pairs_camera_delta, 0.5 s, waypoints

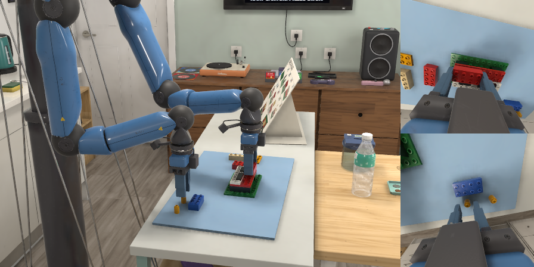R -51 168 1475, 1 94 33, -27 33 -91, 30. L 161 107 1599, 2 94 33, -26 32 -91, 63. Base. Camera 700, -2 -94 -33

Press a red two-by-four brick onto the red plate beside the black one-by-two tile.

R: position x=+1 y=+1 z=+0 rotation rx=+0.0 ry=+0.0 rz=+0.1 | L: position x=+1 y=+17 z=+6 rotation rx=+0.1 ry=-0.1 rz=+0.1 grip=-11 | base forward=+0 left=+0 turn_left=+0.0
